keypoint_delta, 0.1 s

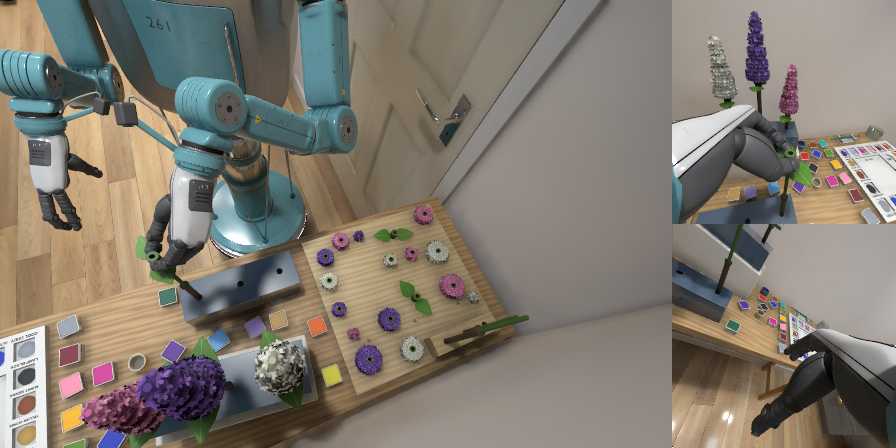R -431 590 324, 0 100 0, -6 0 -100, 96, tips 15 -12 123, 21 106 124, 4 106 125. L -210 453 162, -62 71 -34, -48 0 88, 3, tips 17 -33 124, 16 -58 125, 6 -45 62. Base. Camera 761, 9 89 44, 100 -10 0

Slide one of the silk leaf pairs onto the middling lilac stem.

R500500500 L500525500502500496498500504t500490497i501508497m500500500 B500500500
